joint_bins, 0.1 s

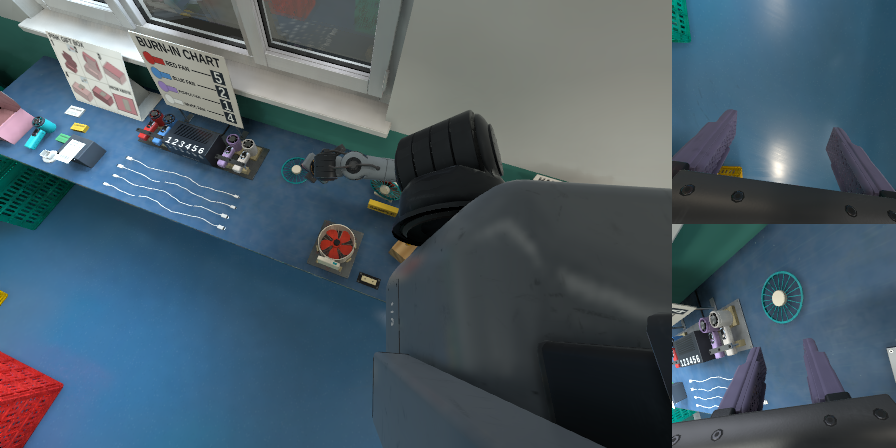R joints -40 23 23 117 -8 -62 -52, 287 -546 262, 34 -47 -82, -78 35 -52, 40. L joints -6 55 -22 107 -63 -41 -108, 327 359 198, 13 -2 -99, -44 -90 -4, 94. Torso joints 649. Base. Head -86 69. Camera 164 -56 1016, 3 -36 -93, -100 -7 0

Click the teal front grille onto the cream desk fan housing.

129 131 128 128 127 128 109 110 128 128 128 128 128 128 128 255 128 128 128 128 128 128
